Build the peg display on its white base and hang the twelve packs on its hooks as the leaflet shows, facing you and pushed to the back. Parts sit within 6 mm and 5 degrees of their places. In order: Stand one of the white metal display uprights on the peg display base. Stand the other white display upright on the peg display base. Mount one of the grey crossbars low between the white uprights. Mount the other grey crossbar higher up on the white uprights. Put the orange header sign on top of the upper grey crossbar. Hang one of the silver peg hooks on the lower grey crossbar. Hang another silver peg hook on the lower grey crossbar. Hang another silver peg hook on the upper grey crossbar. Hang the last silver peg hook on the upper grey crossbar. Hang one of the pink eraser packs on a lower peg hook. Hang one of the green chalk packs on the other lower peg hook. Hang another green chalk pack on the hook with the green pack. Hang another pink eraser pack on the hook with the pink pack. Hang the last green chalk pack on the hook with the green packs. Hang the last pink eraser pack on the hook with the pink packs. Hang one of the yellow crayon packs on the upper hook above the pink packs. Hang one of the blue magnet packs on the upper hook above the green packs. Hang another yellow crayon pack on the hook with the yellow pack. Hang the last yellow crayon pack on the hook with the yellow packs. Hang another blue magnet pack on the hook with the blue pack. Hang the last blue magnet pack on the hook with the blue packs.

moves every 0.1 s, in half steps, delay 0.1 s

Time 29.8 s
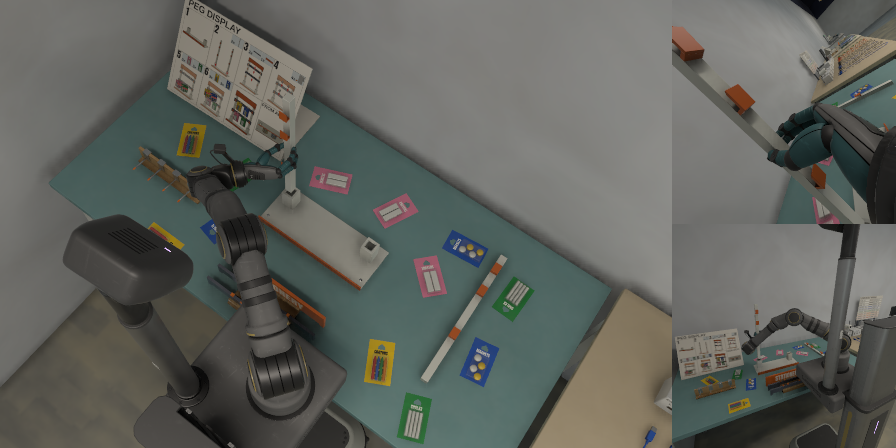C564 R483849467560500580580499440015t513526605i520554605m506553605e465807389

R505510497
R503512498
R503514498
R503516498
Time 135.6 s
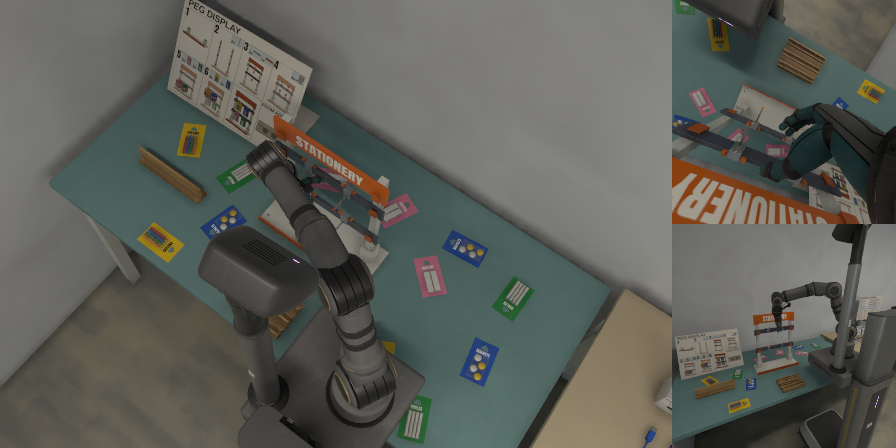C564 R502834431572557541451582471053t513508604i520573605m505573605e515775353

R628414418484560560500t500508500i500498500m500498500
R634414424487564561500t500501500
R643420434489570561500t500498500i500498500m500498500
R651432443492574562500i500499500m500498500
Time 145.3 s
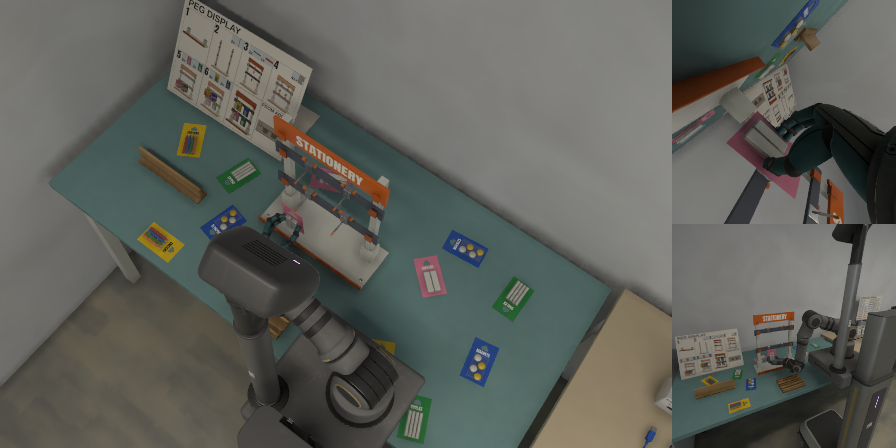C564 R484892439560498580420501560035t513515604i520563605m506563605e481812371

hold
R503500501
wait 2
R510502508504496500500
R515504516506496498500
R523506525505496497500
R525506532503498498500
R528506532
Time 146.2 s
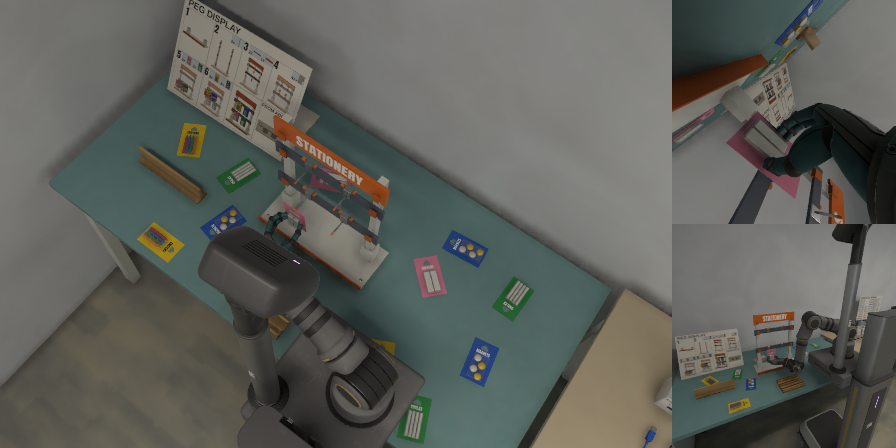C564 R486892440558496581419500558035t513515604i520563605m506563605e481814372

R527506535
R527504535
R527504535
R526508529
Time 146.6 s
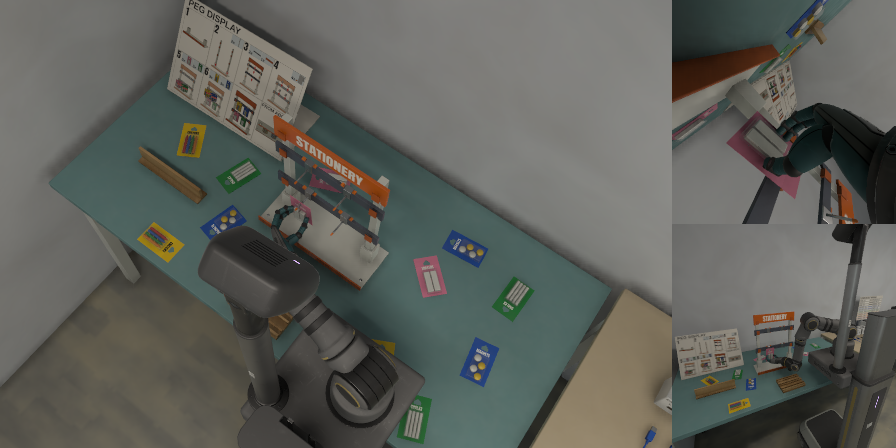C564 R490893446558495581419500558035t513515604i520563605m506563605e483816374

R522510524
hold
hold
hold
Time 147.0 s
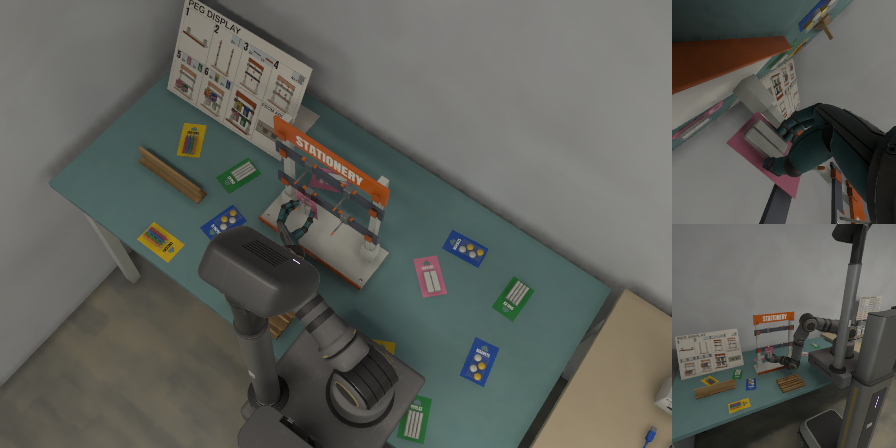C564 R493895450558495581419500558035t513515604i520563605m506563605e484818376

hold
R503500501t501509498i499495499m499495498
R501502502t500503500i500498500m500498500
Rt500499500i500501500m500501500
R501500497t500499500i500502500m500502500
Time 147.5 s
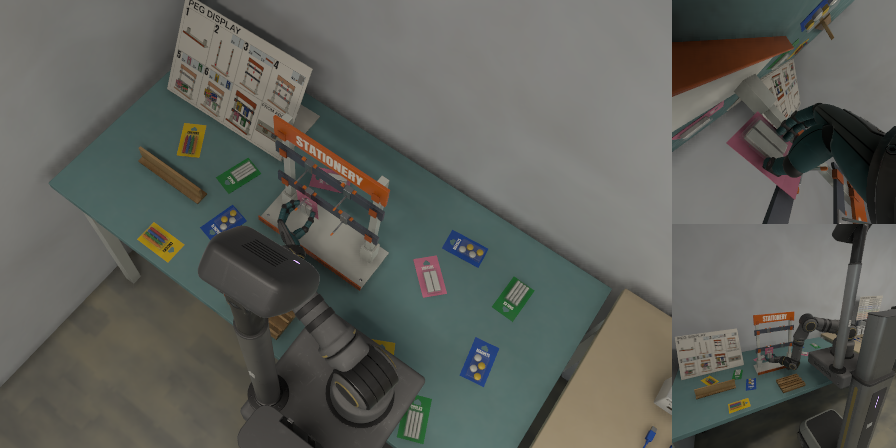C564 R493895450558495581419500558036t513515604i520563605m505563605e484819377

R491496482t500499500i500502500m500502500
R480490465498502501500t500501500i500501500m500501500
R468482442488514503500t500497500i500503500m500503500
R465474423474528507500t500496500i500505500m500505500
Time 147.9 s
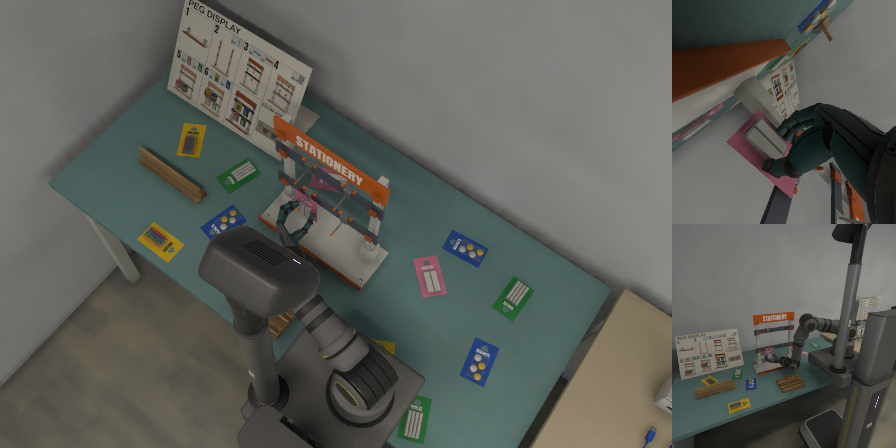C564 R492895448558495581419500558040t513513605i520565605m506565606e484818376

R474464400459550510500
R490456385449566514500
R517454378449580516500
R539456380453588519500
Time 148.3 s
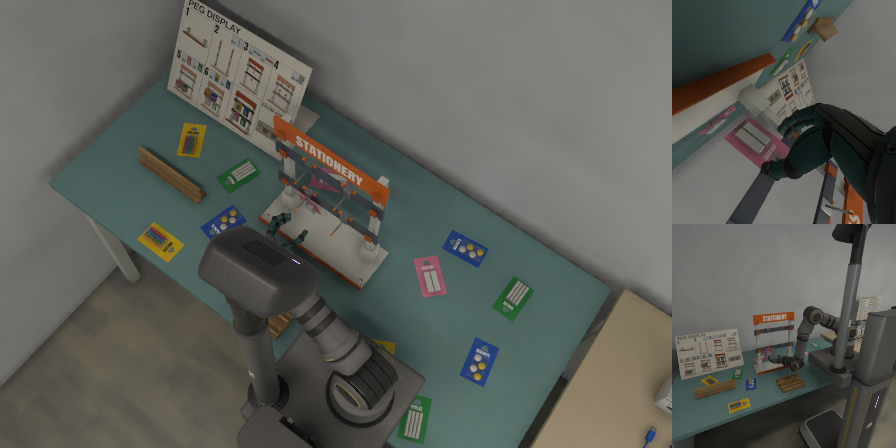C564 R488891435574511567433508573048t513509605i520569605m506570605e485804369

R566462389465594523500
R590468400476600525500
R613474413492602529500
R631478423505602530500
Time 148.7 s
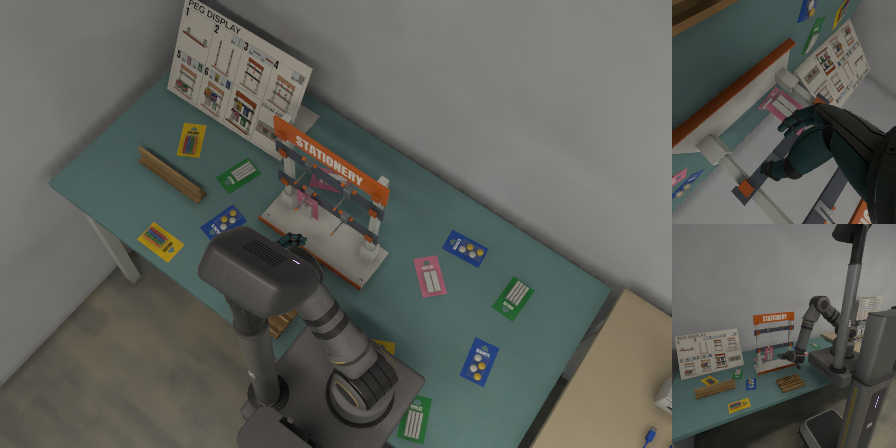C564 R497885415593531521472521594048t513509605i520570605m506570605e492792365

R649484436518600529500
R661488444527598528500
R671494455538596526500
R676500463545592526500
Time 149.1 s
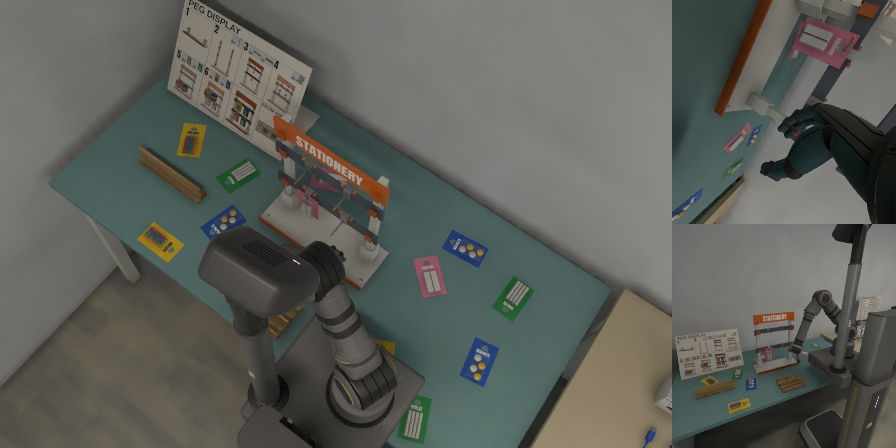C564 R518883403585546475521515597048t513509605i520570605m506570605e502786365

R678504469550586523500e565474494
R679508476552580521500e563478495
R679512483555576519500e559486500
R679514487557574518500
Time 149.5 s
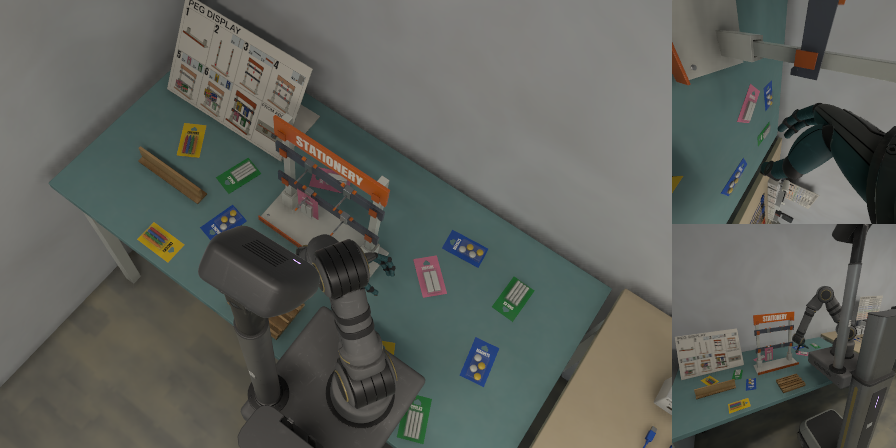C564 R544884397559566453563498578048t513509605i520570605m506570605e513781364

R678518493557574515500
R678522495556572514500
R675526499557570511500
R676530504557570511500
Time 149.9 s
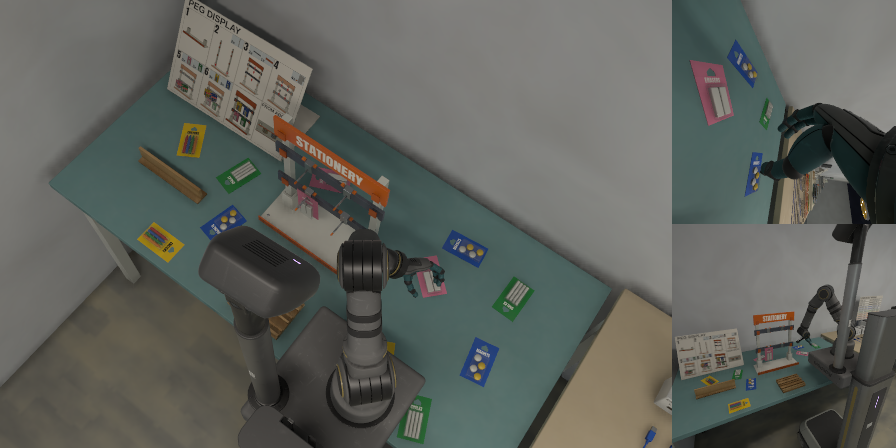C564 R571887396533584457589487543048t513509605i520570605m506570605e523781366

R675532507556570509500
R673536510553572509500
R671542514550572508500
R666548517548574508500
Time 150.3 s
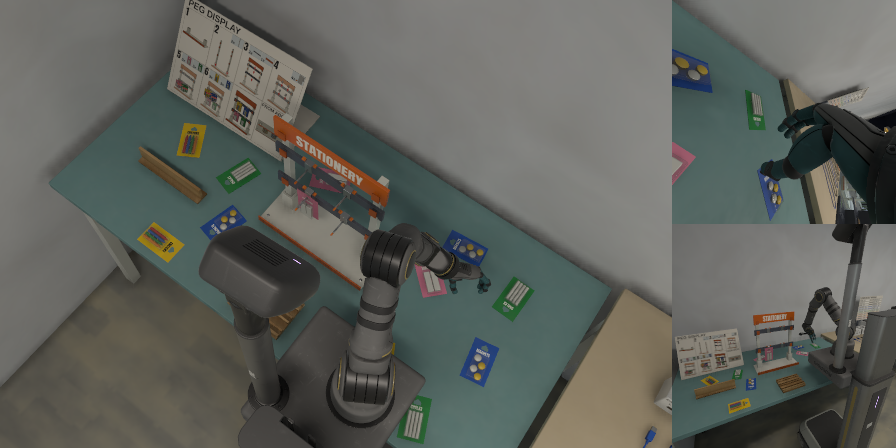C564 R598893397514596475599486501048t513509605i520570605m506570605e535786372

R649552518542570506500
R628554518537564505500
R598552516528556503500
R571548511523546502500e560570512
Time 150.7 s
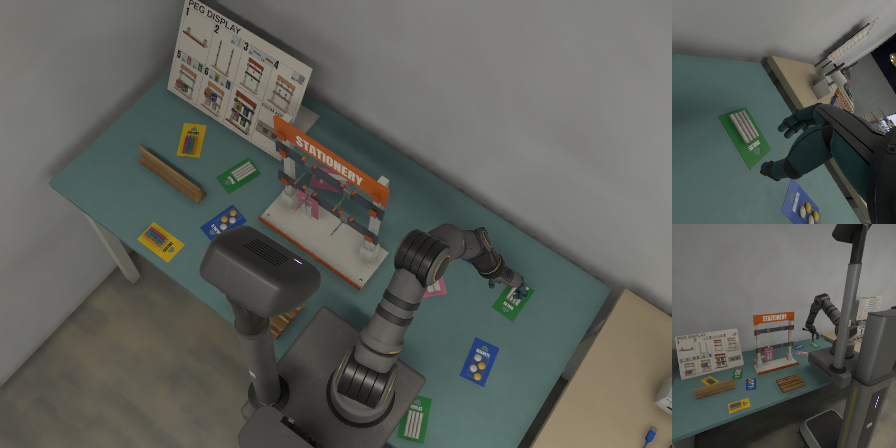C564 R622900400505600495592494461048t513509605i520570605m506570605e553797377

R544540510517536501500
R525532505512526500500
R512520504
hold
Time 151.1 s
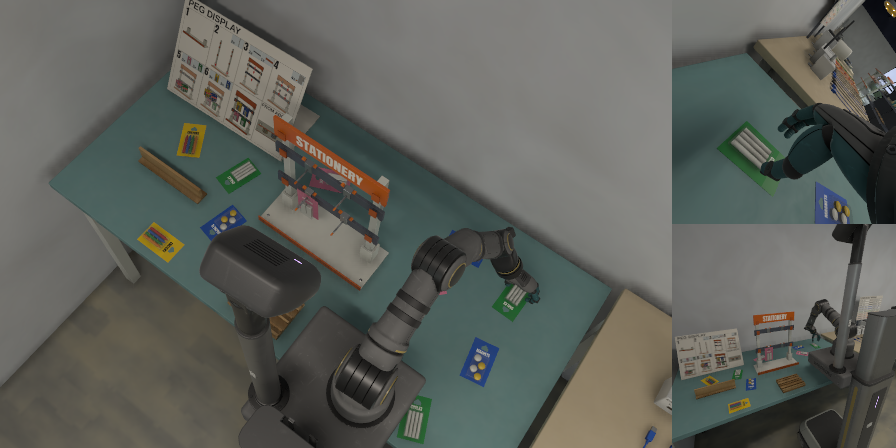C564 R631907402504600505581500441048t513509605i520570605m506570605e561807378

hold
R500500500
hold
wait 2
R500520500
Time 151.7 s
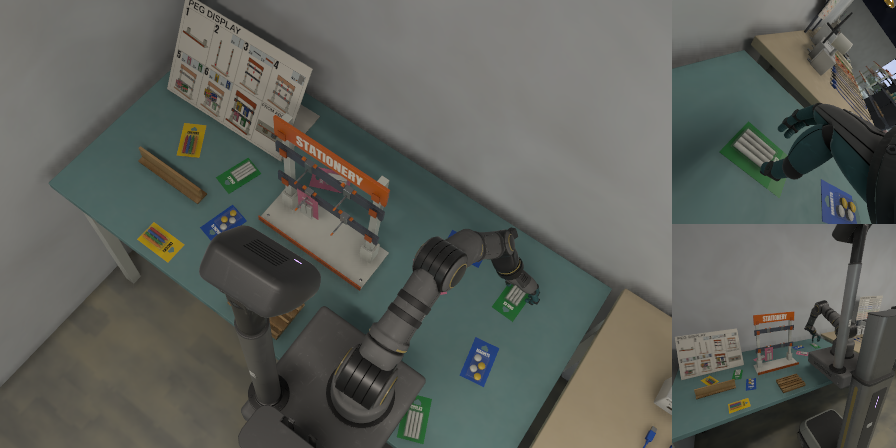C564 R632909402504600506579500438048t513509605i520570605m506570605e562809378

R502540499
R502554499
R501554497t500504500i500497500m500497500
R500538500t500506500i500495500m500495500
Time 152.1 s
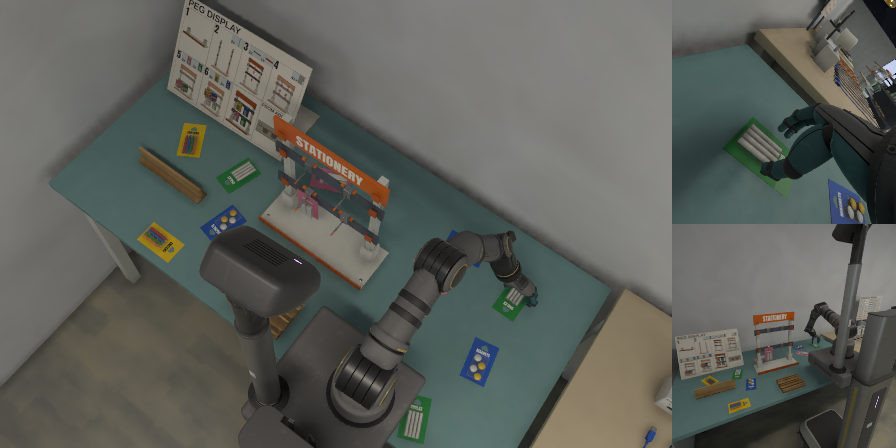C564 R632914402504600506579500438048t513509605i520570605m506570605e563812379

R500522500m500495500
R500508500t500505500i500495500m500494500
Rt500504500i500495500m500494500
Rt500499500i500499500m500499500
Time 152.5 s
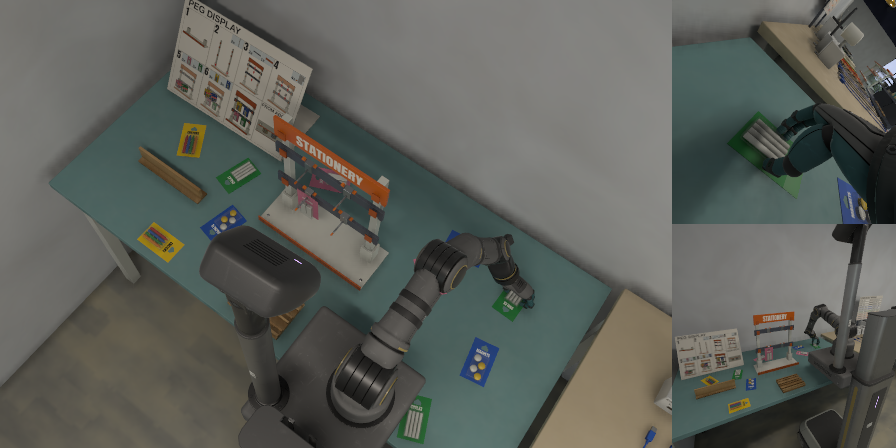C564 R632918402504600506579500438038t513514605i520565605m506564606e564816380

Rt500505499i499498500m500498499
Rt500510498i499497499m500497498
Rt501514498i499495499m500495498
Rt501512498
Rt501512498i500493499m499493499
R499500498
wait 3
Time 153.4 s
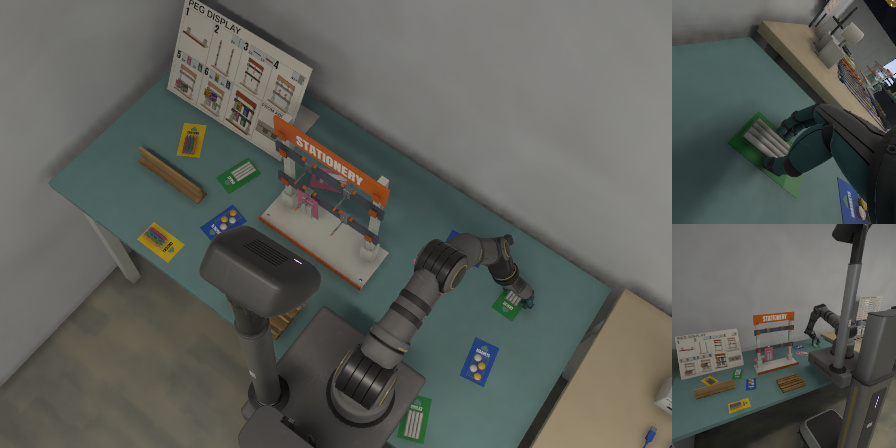C564 R631918402504600506579500438035t513516604i520563605m505563605e563816380

R500488500
R500476500
R500460500
R502450499
R502448499
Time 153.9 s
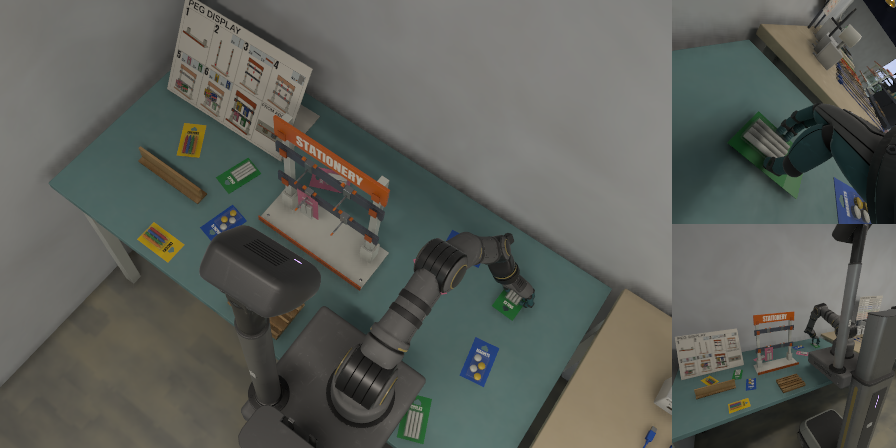C564 R631916402504600506579500438035t513516604i520563605m505563605e563813380

R502452499e488468493
R500466500
R500480500
hold
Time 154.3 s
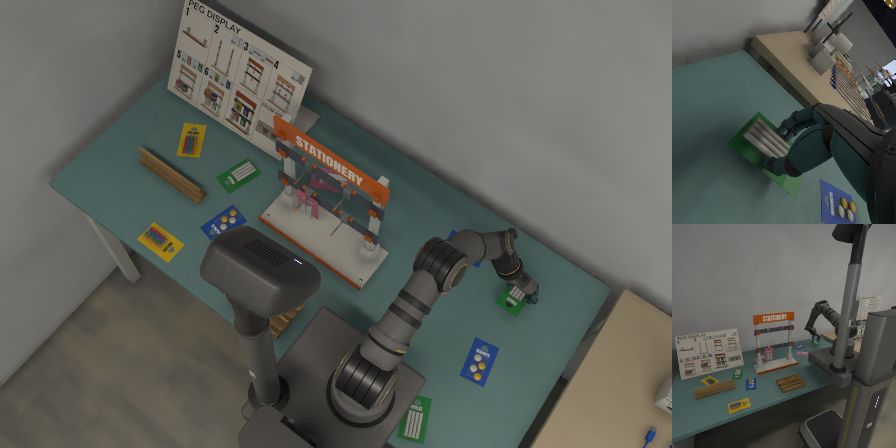C564 R632908402504600506579500438035t513516604i520563605m505563605e562808378

hold
hold
hold
B496505500
B488514500
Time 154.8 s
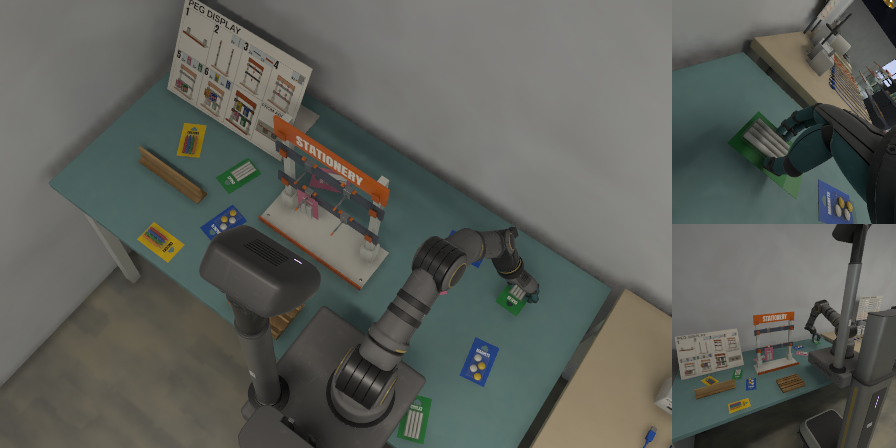C564 R631907402504600506579500438035t513516604i520563605m505563605e561807378

B479526500
B470535500
B464543500
B459549500
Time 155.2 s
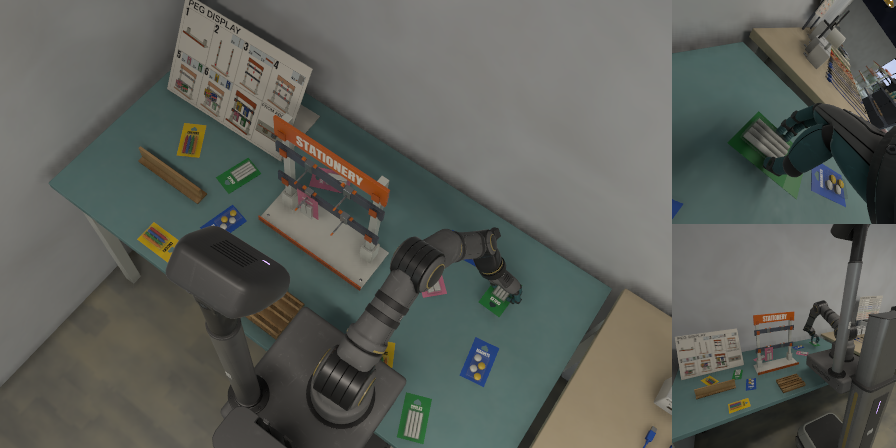C564 R621907402504600506579501438035t513516604i520563605m505563605e550807378

B457552500
B456553500
B457551500
B460547500
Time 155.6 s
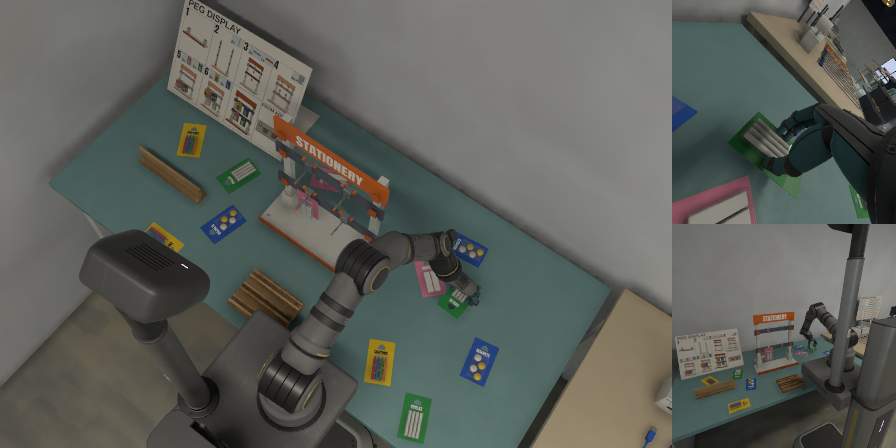C564 R591907400504600506579500438035t513516604i520563605m505563605e524807376

B466541500
B473533500
B481523500
B490511500
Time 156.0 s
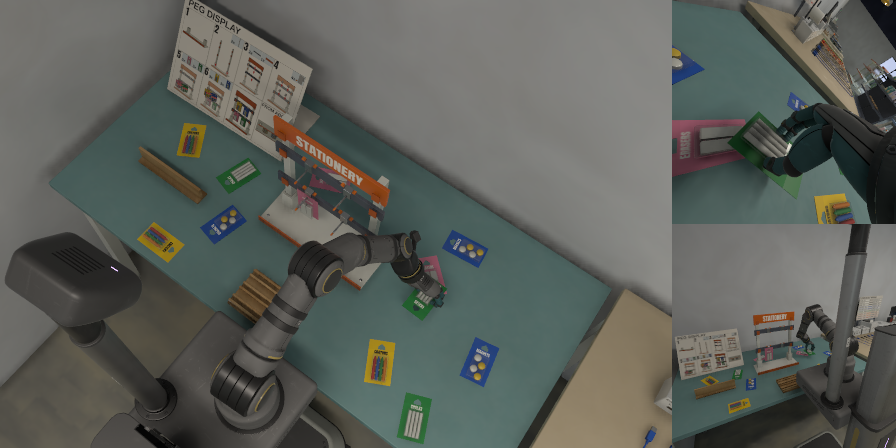C564 R570907398504600506579500438035t513516604i520563605m505563605e502807375

Rt500512498i499494499m500494498
hold
hold
hold
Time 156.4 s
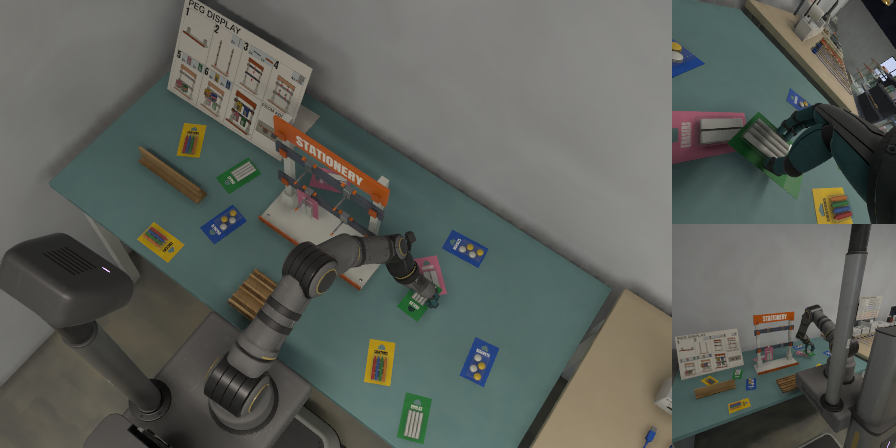C564 R569907398504600506579500438035t513516604i520563605m505563605e498808374

hold
hold
R493496497506502498500
R486490493517502496500
R476484482533506496500
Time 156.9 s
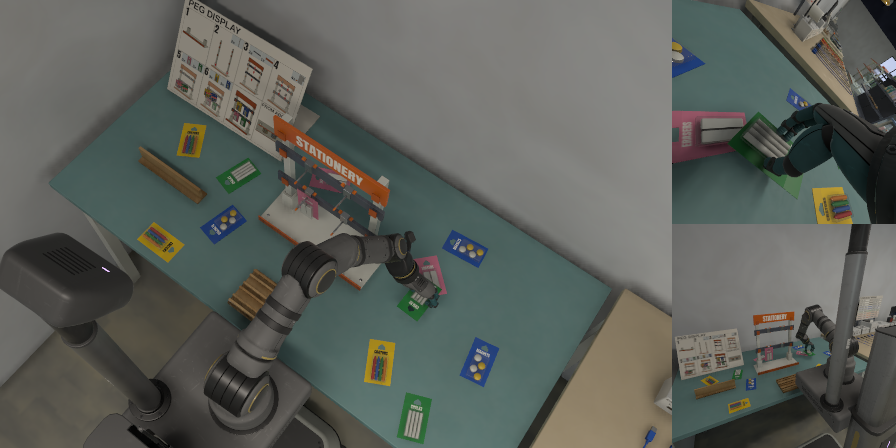C564 R568907398504600506579501438035t513516604i520563605m505563605e498807374

R468478473552508495500
R458474465571514500500
R449472461586518504500
R439474468596524512500
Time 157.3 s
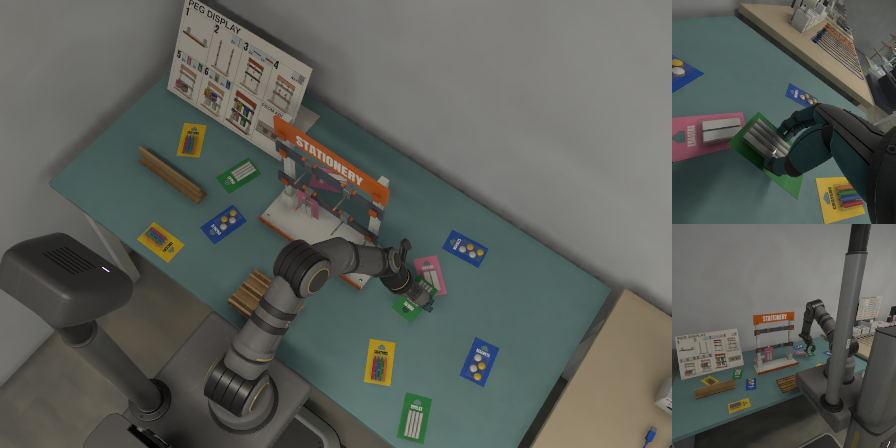C564 R565905396507597524577510437035t512516604i520563605m505563605e494798371

R433478477598530520500
R425482491596534531500
R425484501591536539500e536468430
R422486512588536548500
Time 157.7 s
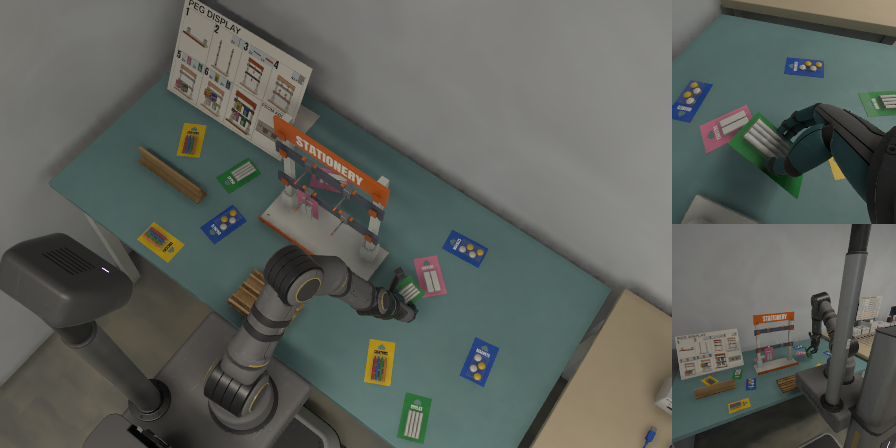C564 R554900393508570571564551443035t512516604i520563605m505563605e492789363

R419488519585536555500
R417490527580538562500
R417492530576538567500
R418494536570536572500e548522464
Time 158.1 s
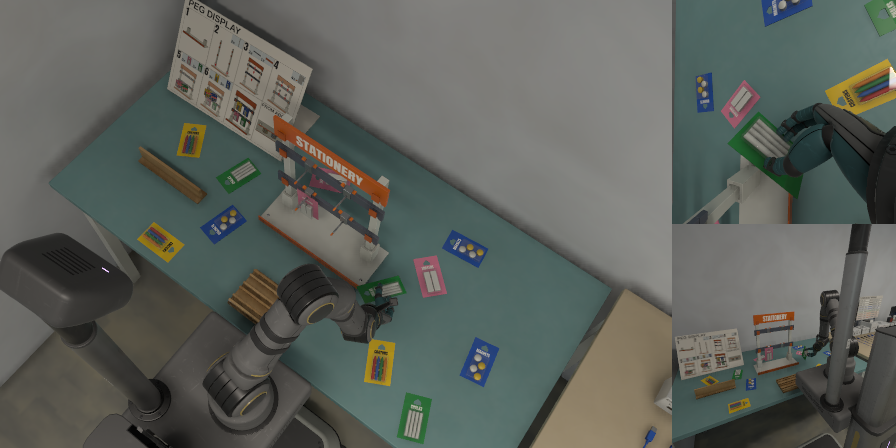C564 R543897395510537592540583462035t512516604i520563605m505563605e498786353

R419494537567534576500
R420494542563532580500
R421492544560532583500
R424492544555530586500
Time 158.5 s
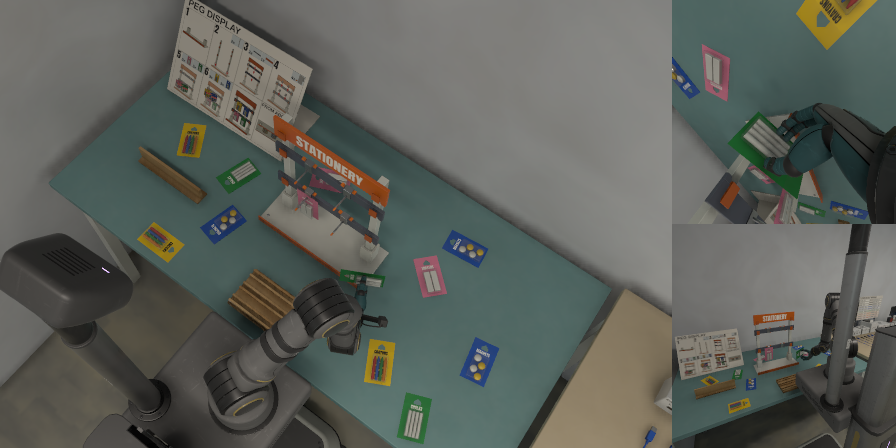C564 R529895401524503597494600498035t512516604i520563605m505563605e506790348

R427492545554528589500
R430490543551526591500
R433488540549524592500
R438484540548520593500
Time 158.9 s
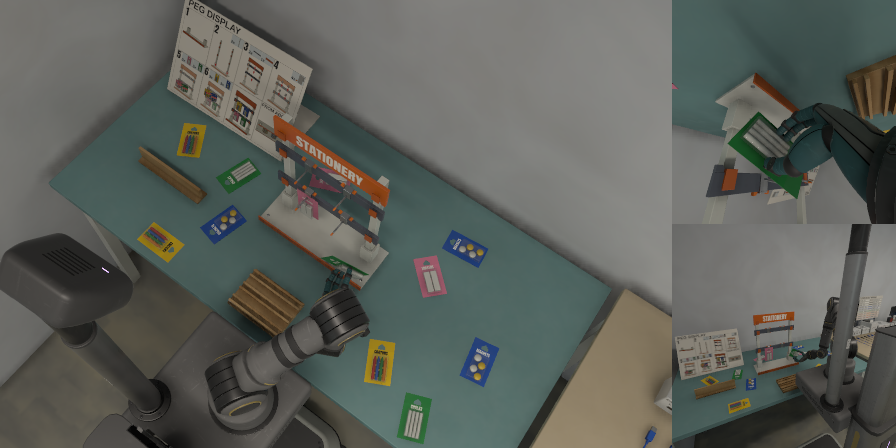C564 R518893408542490590452582531035t512516604i520563605m505563605e513797347

R442484539547516591500
R452488540544514588500
R462492541541510578500
R477496538534506568500
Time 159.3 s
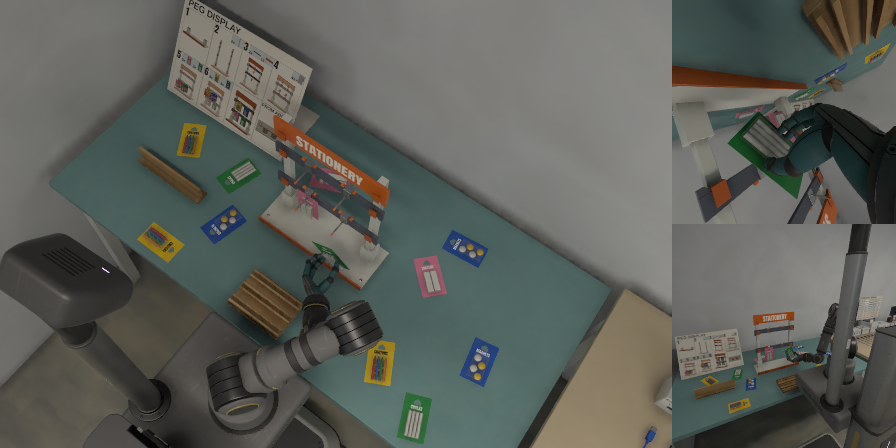C564 R509891414555493583425539554035t512516604i520563605m505563605e520807345

R489500535529504553500
R502502529520502535500
R510504527
R512502519
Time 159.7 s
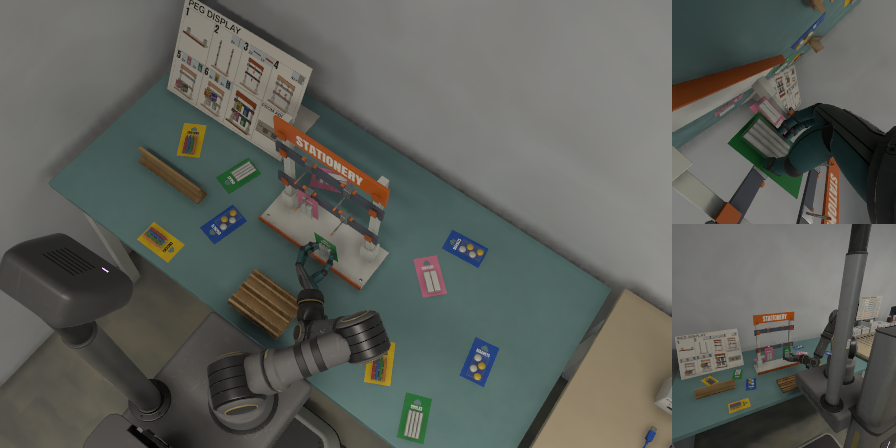C564 R506891419560498580420503560035t512516604i520563605m505563605e524818344

hold
hold
hold
hold
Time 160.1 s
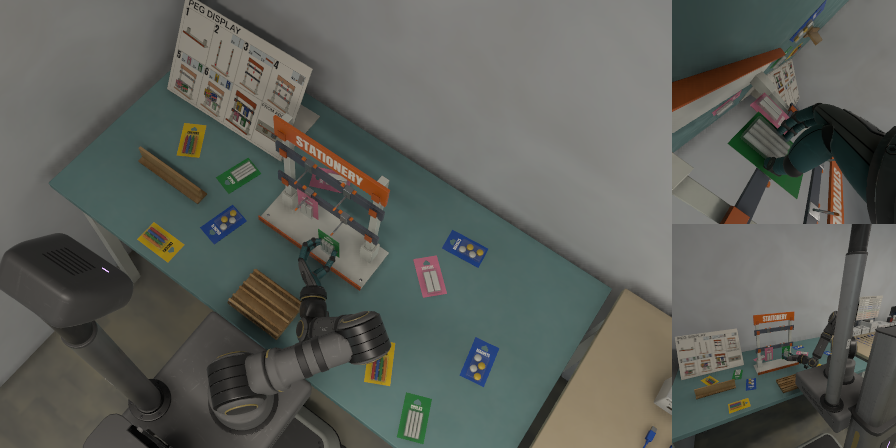C564 R507891422560498580420500560035t512516604i520563605m505563605e525819344

R505502508498500501500
R510506520
R517508530497500499500
R522508534
R524506534
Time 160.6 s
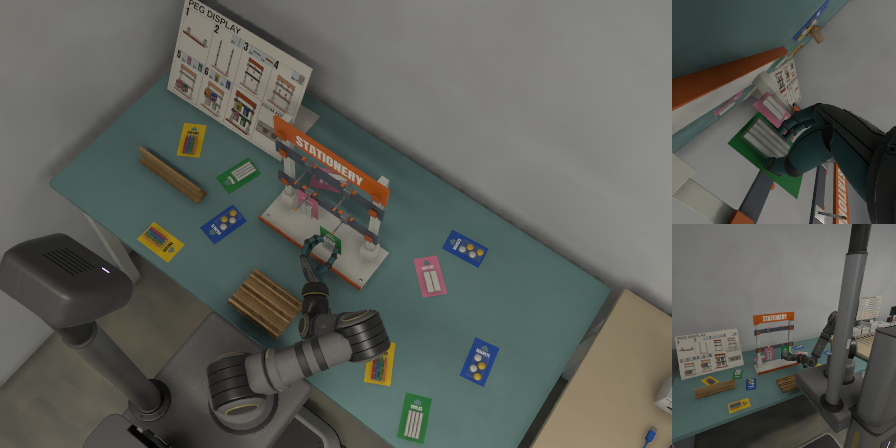C564 R509892425560499580420500560035t512516604i520563605m505563605e524819345

R526504533
R526504533
R526506533
R524508530
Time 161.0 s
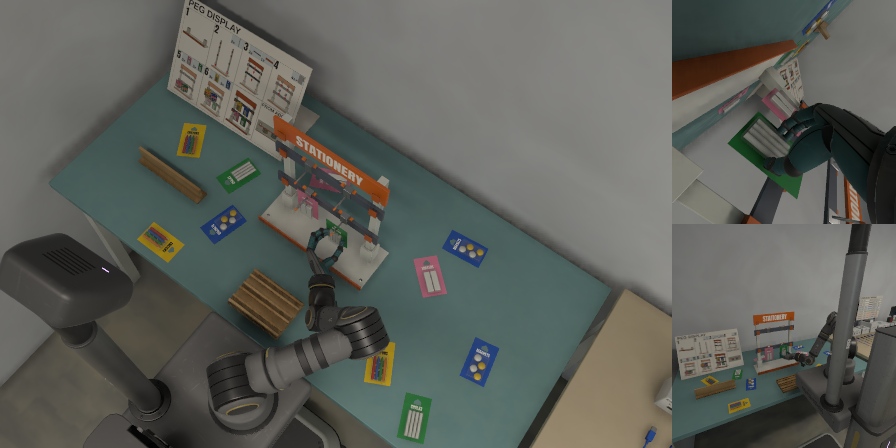C564 R513893430560499580420501560035t512516604i520563605m505563605e524820347

R520510523
R511508514
hold
hold
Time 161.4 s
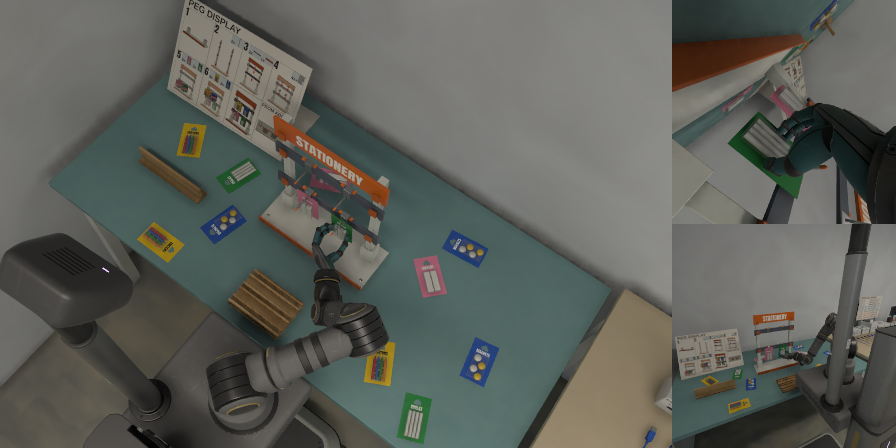C564 R516895434560499580420501560035t512516604i520563605m505563605e524822348

hold
R500502500t500509498i500495499m500496499
Rt500503500i500498500m500499500
Rt500499500i500501500m500501500
R499500498t500499500i500502500m500501500
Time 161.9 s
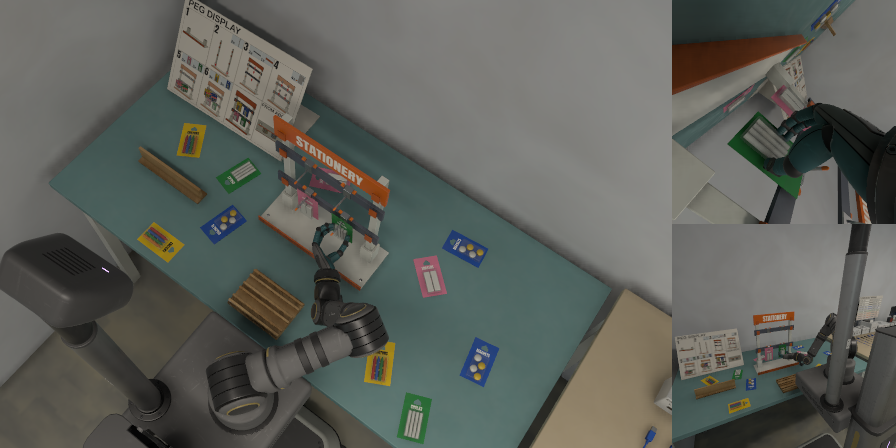C564 R516895434560499580420501560036t512515604i520563605m505564605e524822348

R489496483t500499500i500502500m500502500
R478494466499498498500t500501500i500501500m500500499
R474492448494488487500t500497500i500503500m500503500
R477492434487472473500t500495500i500505500m500504500
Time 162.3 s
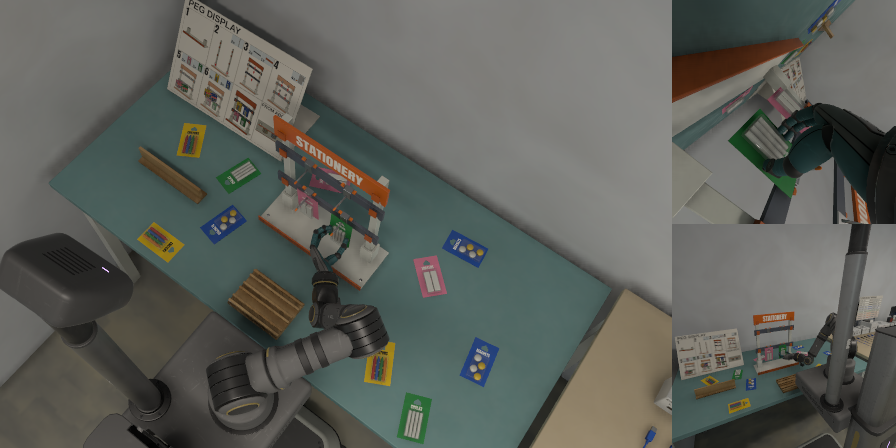C564 R514895431559499580420501559039t512513605i520565605m505565605e524822348

R484500423478456455500i500504500
R491506411473444439500t500497500
R500514403472436430500
R511516398471434426500
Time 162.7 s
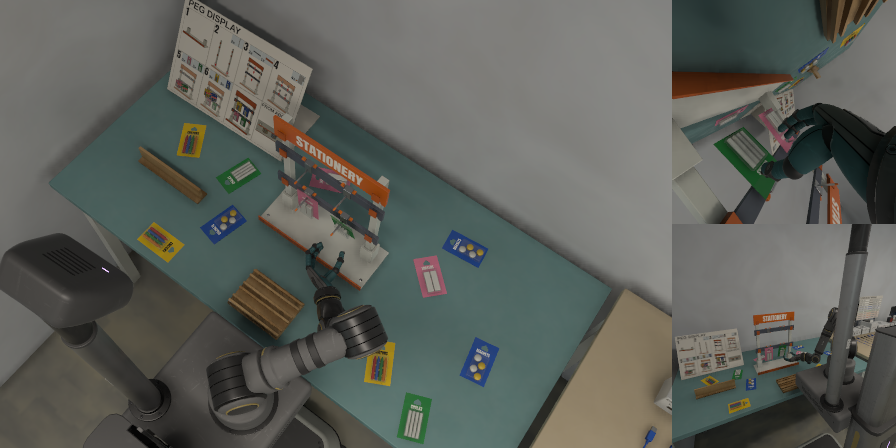C564 R510895419539497592412527539048t512509605i520570605m505569605e522813345

R521518392472434423500
R530518388471434421500
R540516384472434418500
R548514382472434418500
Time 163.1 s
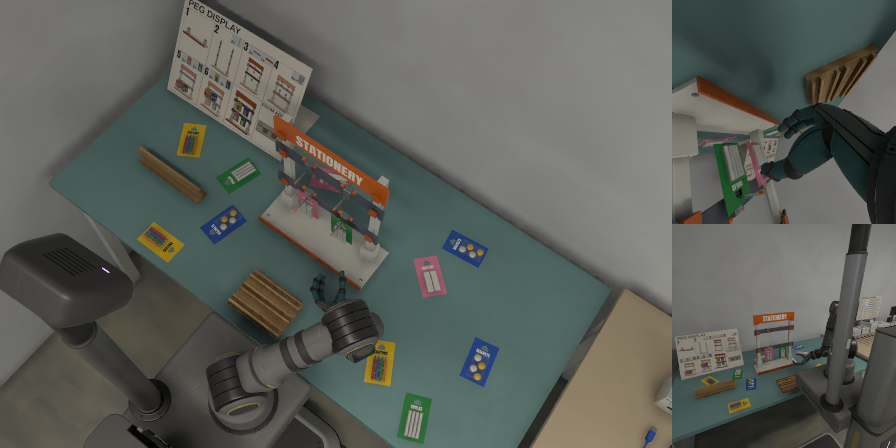C564 R511897405508501600421561506048t512509605i520570605m505569605e517802344

R555512379472436418500
R560510378470436420500
R565508375468436421500
R569508375466436422500
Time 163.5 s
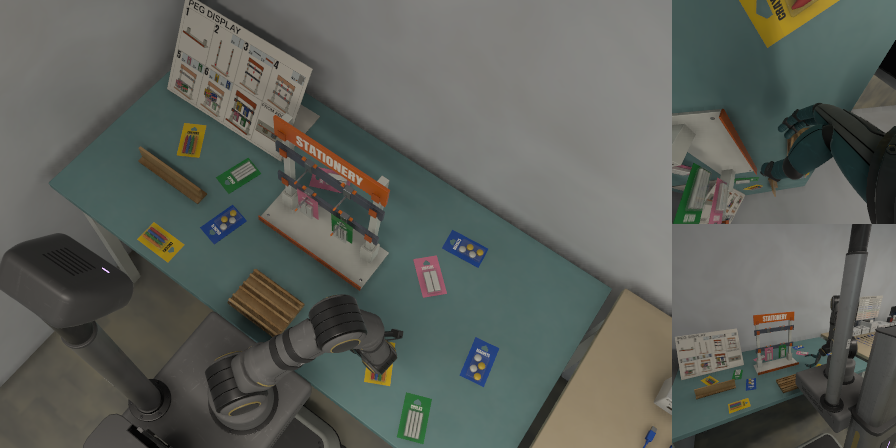C564 R518900386478519596458587473048t512509605i520570605m505569605e511793343

R574506374465436423500
R578504374462434422500
R582502376460434423500
R585502377457434425500
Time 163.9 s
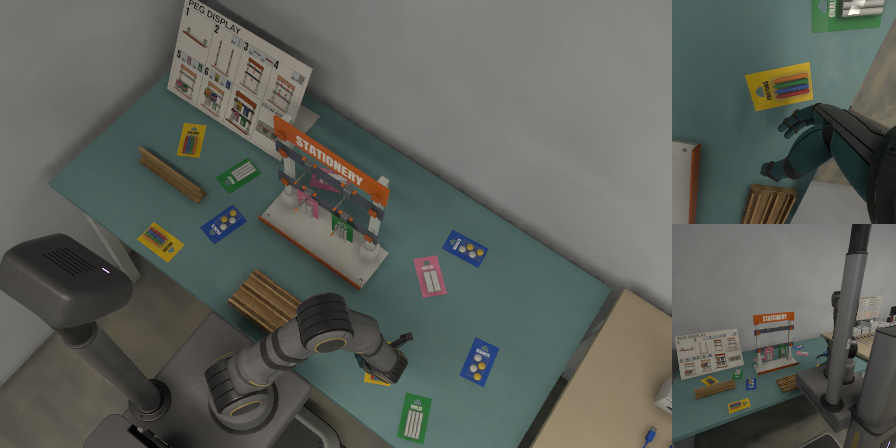C564 R530902363461552576516585450048t512509605i520570605m505569605e505787341

R589502379454434428500
R590502381450434430500
R591500387446434435500
R590500392444436439500
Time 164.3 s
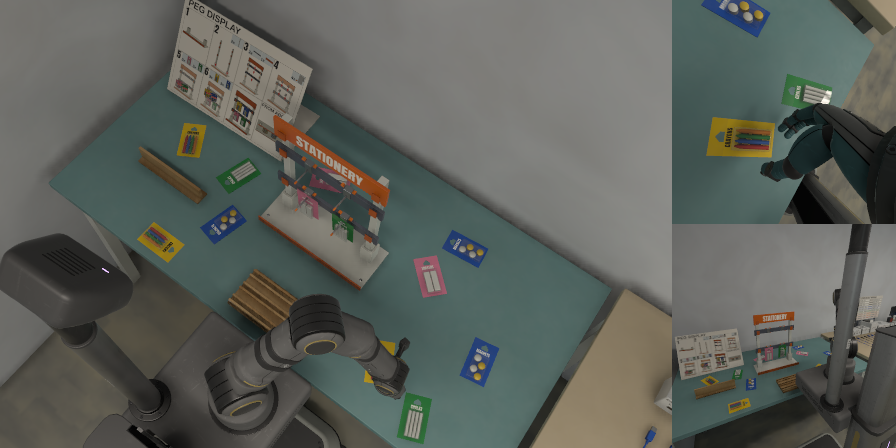C564 R543904343465582545563556447048t512509605i520570605m505569605e502783339

R584502406444440443500
R575506421447444451500
R561512440452452459500
R546518456460460467500
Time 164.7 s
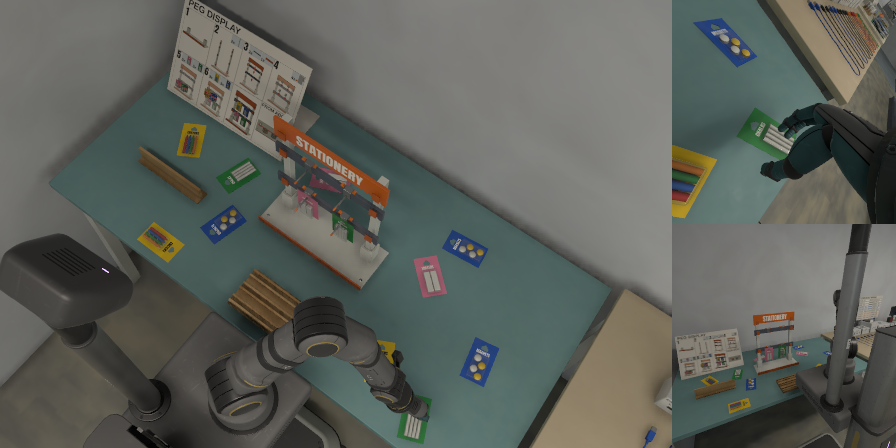C564 R557905327483598510590519461048t512509605i520570605m505569605e503784339

R528520473470472476500
R515520486482480483500
R507514493489488490500
R503508498
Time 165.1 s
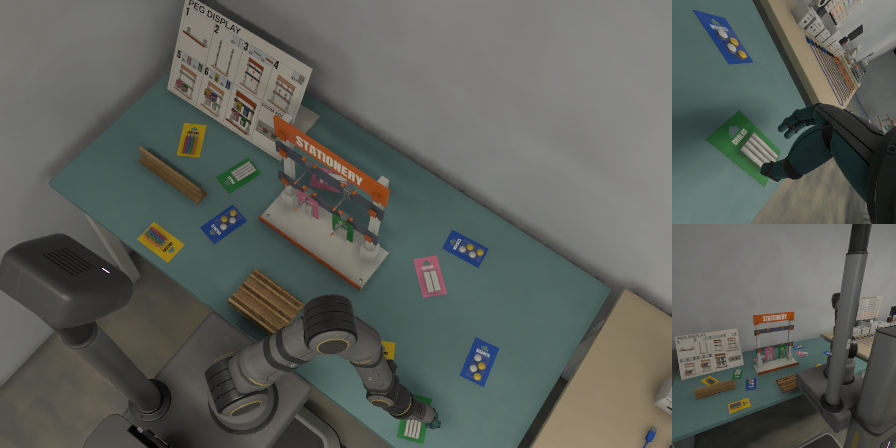C564 R562908322496600493597502475048t512509605i520570605m505569605e507789341

hold
hold
hold
R500520500e517512486
R502540499502498499500e531528485
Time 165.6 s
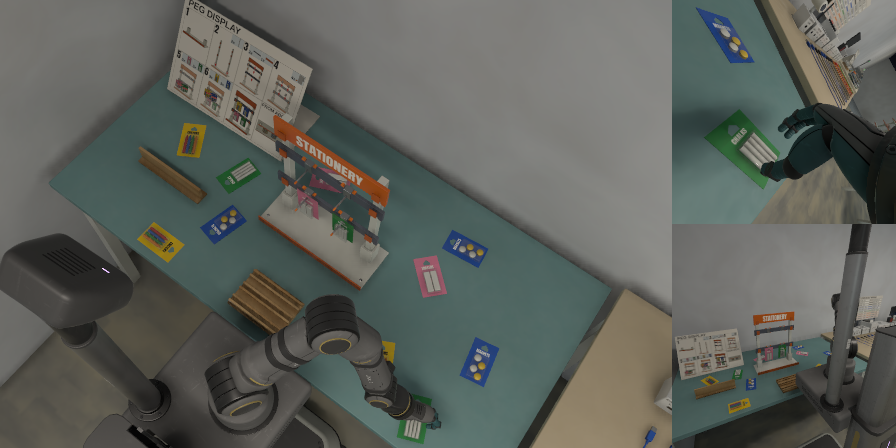C564 R562909321498600491597500476048t512509605i520570605m505569605e508790341

R502556499e541540486
R502554499t500504500i500497500m500497500
R500540500t500506500i500495500m500495500
Ri500495500
